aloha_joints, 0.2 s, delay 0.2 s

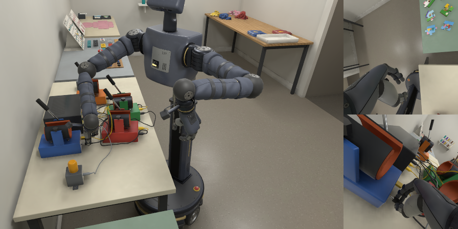R joints 70 16 -107 68 -104 99 5, 502 -178 843, 8 -5 -100, -57 -82 -1, 9, tips 16 34 124, 24 59 125, 6 59 126, -10 43 56, -22 42 51. L joints 88 70 -79 96 -81 112 -64, 440 372 1133, -24 -63 -74, 14 -78 61, 29, tips 15 -25 124, 23 -68 126, 6 -69 125, -10 -40 66, -22 -39 59. Torso joints 798. Base. Camera 1114 843 1711, -68 -52 -52, -62 78 4
[1.530, 1.219, -1.376, 1.671, -1.409, 1.960, -1.118, 0.30, 0.015, -0.025, 0.124, 0.023, -0.068, 0.126, 0.006, -0.069, 0.125, -0.010, -0.040, 0.066, -0.022, -0.039, 0.059, 1.224, 0.271, -1.875, 1.187, -1.811, 1.733, 0.088, 0.10, 0.016, 0.034, 0.124, 0.024, 0.059, 0.125, 0.006, 0.059, 0.126, -0.010, 0.043, 0.056, -0.022, 0.042, 0.051, 0.798, 0.000, 0.000, 0.000]

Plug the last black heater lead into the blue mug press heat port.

[1.530, 1.214, -1.377, 1.667, -1.410, 1.961, -1.117, 0.30, 0.014, -0.024, 0.124, 0.023, -0.069, 0.126, 0.006, -0.069, 0.125, -0.010, -0.040, 0.066, -0.021, -0.039, 0.058, 1.226, 0.268, -1.873, 1.130, -1.809, 1.723, 0.038, 0.00, 0.019, 0.065, 0.110, 0.021, 0.044, 0.119, 0.005, 0.044, 0.117, -0.010, 0.042, 0.056, -0.021, 0.042, 0.051, 0.798, 0.000, 0.000, 0.001]
